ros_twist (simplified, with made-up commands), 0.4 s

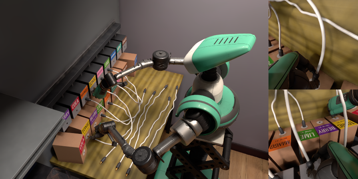R 642 56 269, 72 -58 -38, 1 55 -84, 4, tips 16 34 124, 18 60 126, 7 45 62, -10 44 55, -23 42 51. L 595 252 56, 73 33 -59, 8 83 56, 4, tips 14 -33 124, 17 -59 126, 7 -45 63, -10 -43 55, -22 -42 50. Base. Camera 43 982 1264, 27 -68 -68, -93 -37 0

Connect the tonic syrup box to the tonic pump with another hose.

right_twist: {linear: {x: 0.017, y: 0.002, z: -0.001}, angular: {x: 0.00, y: -0.04, z: -0.04}}
right_gripper: {position: 0.000}
right_thumb: {thumb_x: 0.000, thumb_y: 0.000, thumb_z: 0.000}
right_index: {index_x: 0.000, index_y: 0.000, index_z: 0.000}
right_middle: {middle_x: 0.000, middle_y: 0.000, middle_z: 0.000}
right_ring: {ring_x: 0.000, ring_y: 0.000, ring_z: 0.000}
right_little: {little_x: 0.000, little_y: 0.000, little_z: 0.000}
left_twist: {linear: {x: 0.017, y: 0.001, z: 0.004}, angular: {x: 0.00, y: 0.04, z: -0.05}}
left_gripper: {position: 0.000}
left_thumb: {thumb_x: 0.006, thumb_y: -0.017, thumb_z: -0.010}
left_index: {index_x: 0.005, index_y: 0.015, index_z: -0.010}
left_middle: {middle_x: 0.000, middle_y: 0.000, middle_z: 0.000}
left_ring: {ring_x: 0.000, ring_y: 0.000, ring_z: 0.000}
left_little: {little_x: 0.000, little_y: 0.000, little_z: 0.000}
cmd_vel: {linear: {x: -0.001, y: 0.000}, angular: {z: 0.001}}
